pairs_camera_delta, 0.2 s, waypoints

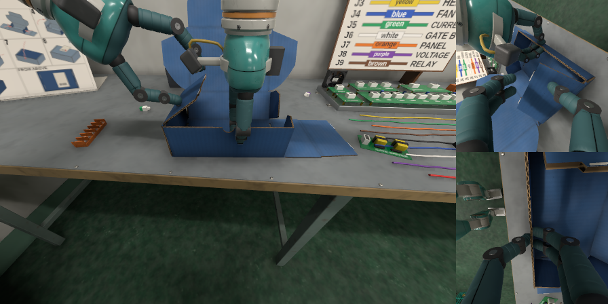R 22 -33 277, 0 72 69, 1 -69 72, 0, tips 0 -7 144, 12 7 146, -12 7 146. L -74 -119 254, 72 35 60, -59 77 26, 51, tips 0 34 145, 12 -33 146, -12 -34 146. Base. Head 0 42. Camera 1023, 0 -74 -67

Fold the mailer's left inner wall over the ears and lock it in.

R: position x=+1 y=+2 z=+2 rotation rx=-0.2 ry=+0.1 rz=+0.0 thumb thumb_x=+0 thumb_y=+25 thumb_z=-15 index index_x=+0 index_y=-18 index_z=-9 middle middle_x=+0 middle_y=-20 middle_z=-10 | L: position x=-2 y=+0 z=+0 rotation rx=+1.5 ry=+1.1 rz=+1.0 grip=+1 thumb thumb_x=+0 thumb_y=+1 thumb_z=+0 index index_x=+0 index_y=+0 index_z=+0 middle middle_x=+0 middle_y=+0 middle_z=+0 | base forward=+0 left=+0 turn_left=+0.0 | head pan=+0.1 tilt=+0.0
